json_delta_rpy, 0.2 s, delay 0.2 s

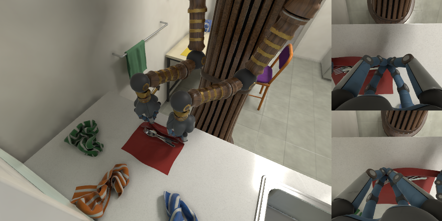R 524 -168 983, -16 0 -99, 60 80 -10, 5, tips 0 -11 182, 8 0 183, 2 13 181, -12 0 181. L 504 18 976, -16 -2 -99, -79 61 11, 4, tips 0 13 175, 10 1 173, 1 -11 174, -10 2 174. Camera 936 250 1701, -53 -40 -75, -61 79 0

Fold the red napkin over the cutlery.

{"right": {"position": {"x": -0.1, "y": -0.6, "z": -0.2}, "grip": 0.00}, "left": {"position": {"x": 0.0, "y": -0.6, "z": 0.0}, "grip": 0.00}}
